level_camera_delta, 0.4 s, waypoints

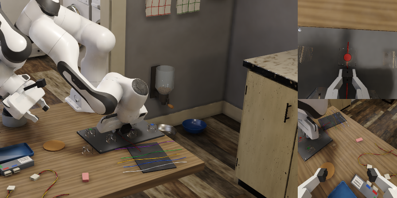R -352 751 1579, 75 64 -15, -19 -1 -98, 80. L -95 912 1791, -32 84 43, 80 0 60, 0. Camera 1823, 2 40 92, 100 -4 0

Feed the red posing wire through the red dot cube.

R500500500500500500500 L498500502501499500517
